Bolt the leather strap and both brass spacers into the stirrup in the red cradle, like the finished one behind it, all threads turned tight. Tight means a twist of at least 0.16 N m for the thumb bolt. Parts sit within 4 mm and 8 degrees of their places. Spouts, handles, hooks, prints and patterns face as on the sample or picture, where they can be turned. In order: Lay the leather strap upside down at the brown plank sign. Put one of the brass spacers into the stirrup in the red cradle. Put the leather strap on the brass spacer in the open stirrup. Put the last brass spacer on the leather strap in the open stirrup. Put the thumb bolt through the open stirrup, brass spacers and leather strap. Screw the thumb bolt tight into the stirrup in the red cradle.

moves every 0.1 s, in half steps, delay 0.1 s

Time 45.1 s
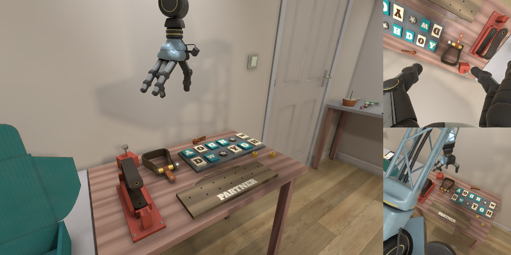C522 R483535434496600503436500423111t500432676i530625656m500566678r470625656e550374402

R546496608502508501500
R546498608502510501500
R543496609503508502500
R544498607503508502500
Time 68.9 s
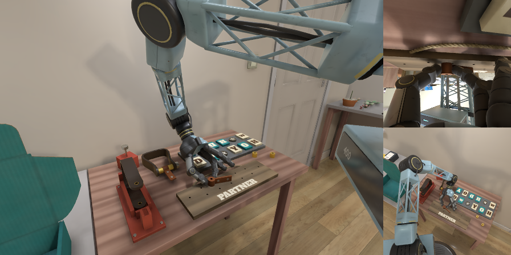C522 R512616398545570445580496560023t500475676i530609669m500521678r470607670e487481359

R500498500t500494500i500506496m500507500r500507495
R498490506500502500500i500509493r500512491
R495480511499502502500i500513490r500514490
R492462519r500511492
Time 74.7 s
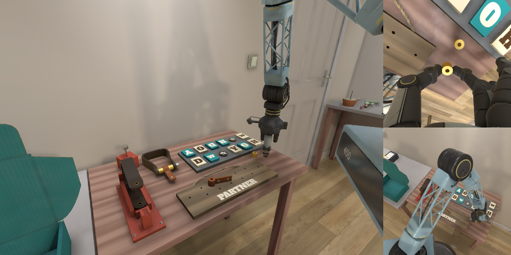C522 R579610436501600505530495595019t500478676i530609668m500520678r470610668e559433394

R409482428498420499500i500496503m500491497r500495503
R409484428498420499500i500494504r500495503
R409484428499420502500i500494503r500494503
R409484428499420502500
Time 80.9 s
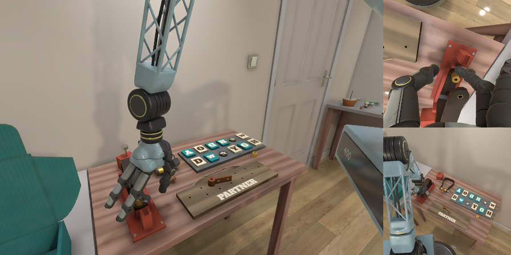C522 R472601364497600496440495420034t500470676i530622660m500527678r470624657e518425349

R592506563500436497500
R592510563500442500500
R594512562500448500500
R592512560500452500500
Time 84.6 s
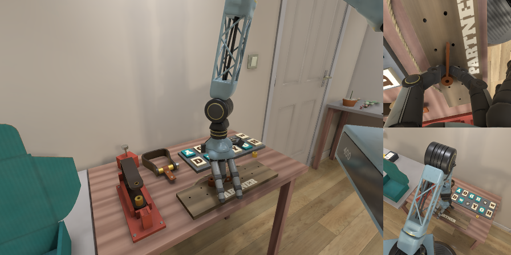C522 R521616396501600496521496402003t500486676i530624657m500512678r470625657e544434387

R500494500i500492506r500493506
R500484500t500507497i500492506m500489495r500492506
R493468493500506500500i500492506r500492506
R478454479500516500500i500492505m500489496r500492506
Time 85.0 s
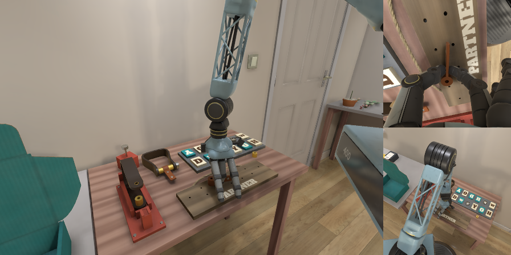C522 R521614396501600496521496402001t500486675i530615664m500511677r470616664e545432385

R456454459500530500500i500492505r500492505
R432464440500544500500i500492505r500492505
R420476426500554500500i500492505r500492505
R414480421500560500500i500492505r500492505
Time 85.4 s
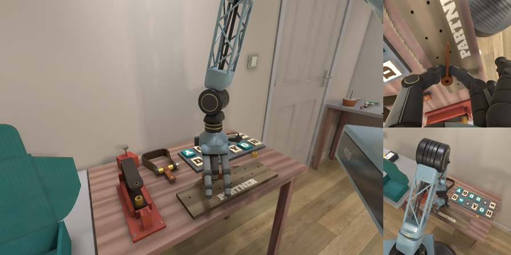C522 R511606387500600496497496400001t500486675i530606670m500511678r470606671e539425373

R415480423500562500500i500491504
R414480424499562502500
R412484427499560502500i500495502
R408488430499558502500e438500414
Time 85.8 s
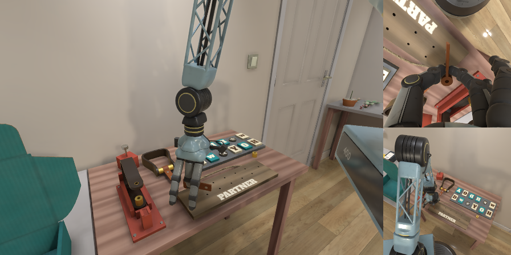C522 R493602371498600496455496411001t500486675i530596675m500511678r470600675e527423357

R402492435500556500500e435504412
R400494437500554500500e439510413
R407496444500550500500e446512420
R416496450499544502500e455514429
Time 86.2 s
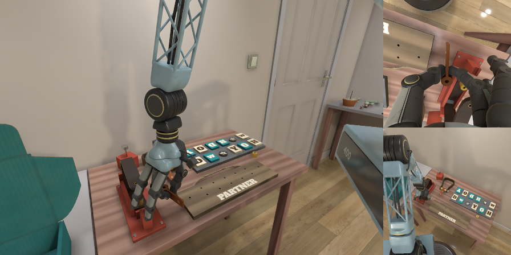C522 R474601358497600497425496435001t500486675i530595676m500511678r470599675e514424340

R433496460499534502500e466512444
R454498475499522502500e478510462
R478500487500512500500e489506480
Re496502495
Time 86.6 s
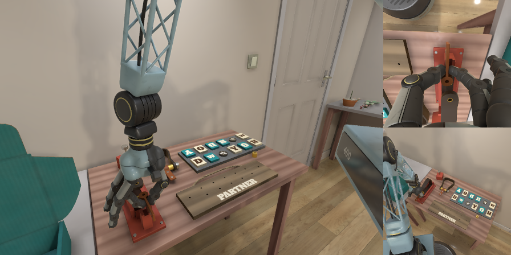C522 R462600351496600498412496452001t500486675i530595676m500511678r470599675e509426331

hold
hold
hold
R495504507499498502500
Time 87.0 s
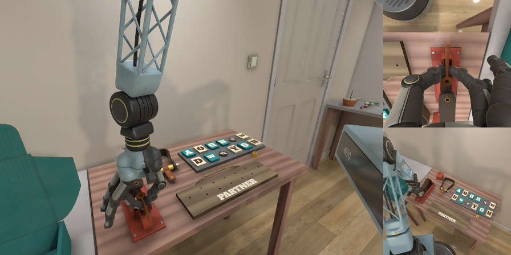C522 R461600351496600498412496453001t500486675i530595676m500511678r470599675e509426331

R492508514498498503500
R488512524498496503500
R486512527498496503500
R488512521
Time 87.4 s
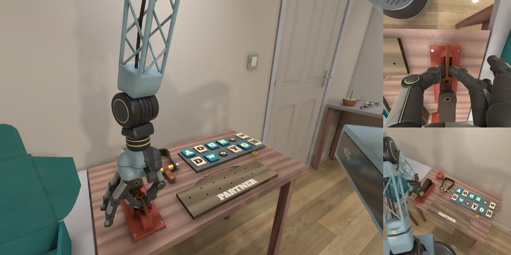C522 R460602354495600497413494452001t500486675i530595676m500511678r470599675e508428336

R494510513499500502500
R498506506
hold
hold
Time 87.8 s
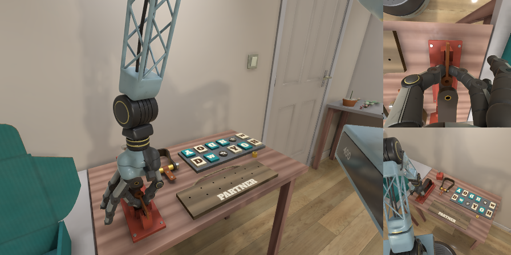C522 R458604356494600496413493451001t500486675i530595676m500511678r470599675e508430339

hold
Rt500505498m500492497
Rt500502499m500497499
Rt500499500m500501500
hold
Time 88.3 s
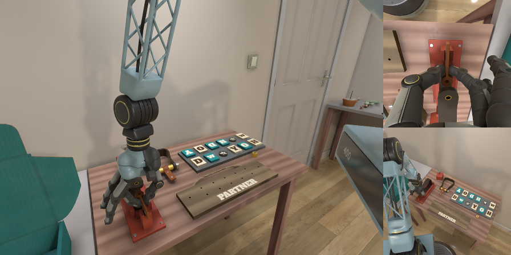C522 R458604356494600496413493451002t500486676i530595676m500511678r470599675e508430339

Rt500499500m500501500
R500500500499500502500t500499500
Rt500497500m500503500
R501498498t500492500i500510495m500507500r500508495
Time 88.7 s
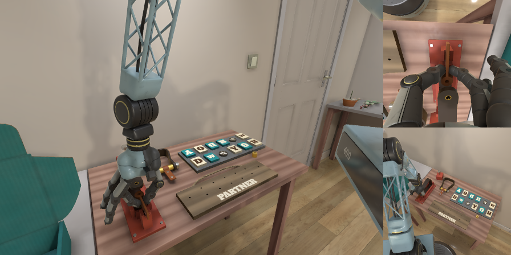C522 R458604356493600496413492451005t500484676i530595676m500513678r470599675e508430340

R502490494t500490500i500516491m500510500r500514491
R508480489501500498500t500488500i500517491m500512500r500519487
R526464491501498498500t500489500i500516490m500511500r500515489
R548454495501494498500i500513491m500508500r500512491
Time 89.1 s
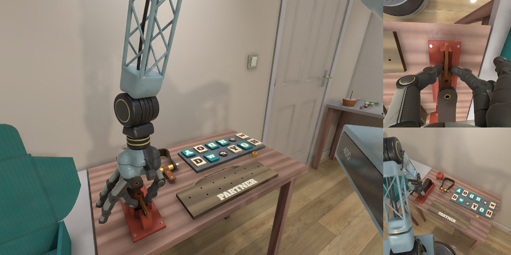C522 R459601355493600496413492451026t500474676i530611667m500523678r470614665e511426337

R572452512500488500500i500511491r500508494
R592460529500486500500
R601472547498486499500
R600480556500490497500i500502498r500501499
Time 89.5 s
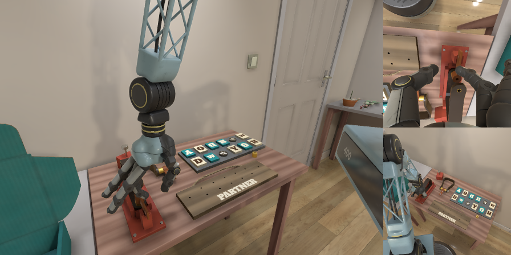C522 R474592358493600496417492445038t500468676i530623658m500529678r470623658e524417342

R596490566r500502498
R589498571501498498500
R589506575501500498500
R586508579501502498500r500503497
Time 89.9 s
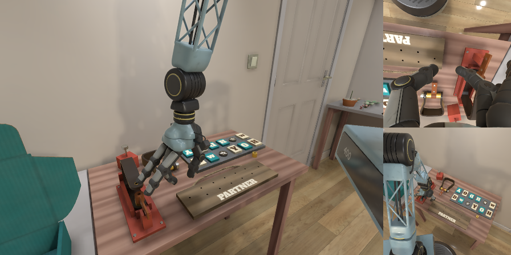C522 R493591372494600496419493441038t500468676i530624657m500529678r470623659e536414353

R582510581501504498500e542504555
R582512581501506498500e541508553
R582516581e542510555
R582518581501504498500
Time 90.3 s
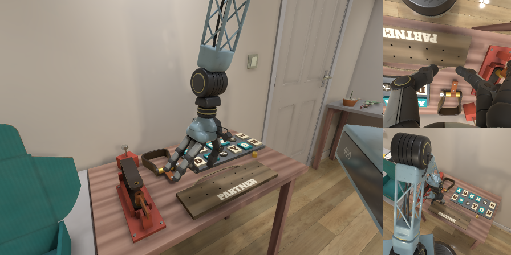C522 R510593388495600496418493444038t500468676i530624657m500529678r470623659e545415365

R582518581
R581518580501502498500
R580520581
R580522581
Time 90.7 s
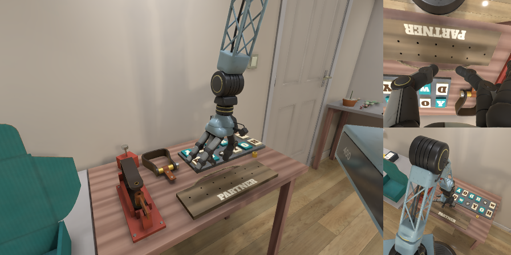C522 R526597404495600496417494445038t500468676i530624657m500529678r470622659e556419377

R580522581
R580522581
R580522581
R580522581501502498500
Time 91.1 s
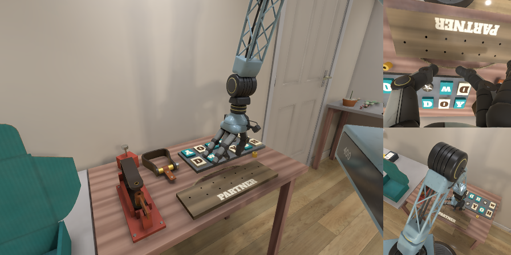C522 R542601420495600496417494445038t500468676i530624657m500529678r470622659e568424389

R580522581e544528541
R581522580
R581522580503500500500
R581522580
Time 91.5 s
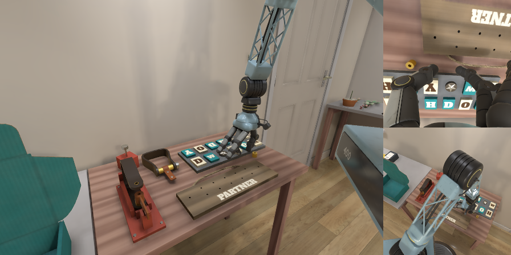C522 R558606436496600496416494445038t500468676i530624657m500529678r470622659e579431397

R571520573
R559516562501500498500
R543512543
R526508526
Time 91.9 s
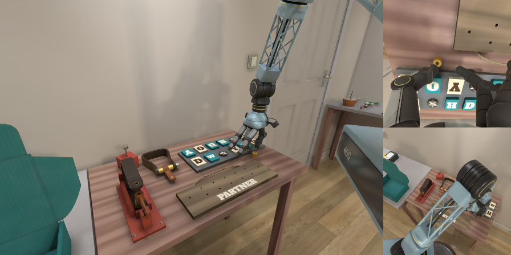C522 R572610450496600497417495445038t500468676i530624657m500529678r470622659e588436403

R511504513
hold
hold
hold
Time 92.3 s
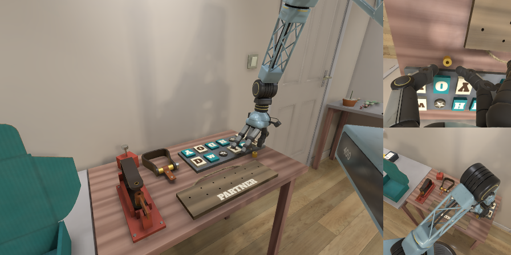C522 R575610453496600497417495445038t500468676i530624657m500529678r470622659e589437404

R500508497t500501500m500499500r500502498
R501520496t500504499i500498502m500494498r500501499
R499536494t500501500i500501500m500498500r500502498
R498542496t500502500i500501500m500498500
